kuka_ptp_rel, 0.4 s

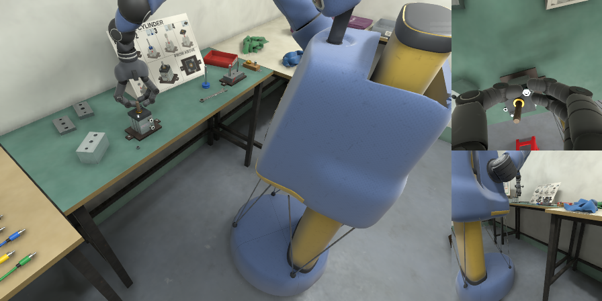R joints 136 -4 -121 101 -46 38 -44, 638 217 892, 0 0 -100, -47 -88 0, 10, tips 0 -19 159, 15 9 157, -15 19 161. Torso joints 444. Base. Camera -19 752 1420, 33 -64 -69, -87 -49 4

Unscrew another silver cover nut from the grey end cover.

PTP_REL {A1 -4.43, A2 2.57, A3 5.83, A4 0.19, A5 -8.54, A6 -3.18, A7 40.94}
GRIP(4.1)
SET_thumb({thumb_x 0.0, thumb_y 5.9, thumb_z -0.4})
SET_index({index_x 0.0, index_y -2.5, index_z 2.0})
SET_middle({middle_x 0.0, middle_y -6.0, middle_z -0.9})
